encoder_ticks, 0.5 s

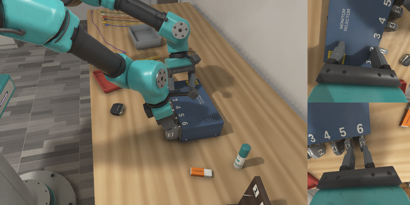R joints -12 54 95 -53 27 50, 747 -110 82, 30 2 -95, 9 -100 1, 24. L joints -10 69 49 10 56 -76, 828 51 92, 9 -49 -87, -98 -18 0, 69. Camera 645 -585 611, 9 73 -68, 99 -12 1
1917,2658,3130,1444,2352,2619,24,1937,2831,2607,2162,2683,1181,69

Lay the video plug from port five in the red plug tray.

1885,2743,2895,1753,2628,2344,24,1943,2851,2609,2166,2674,1177,70
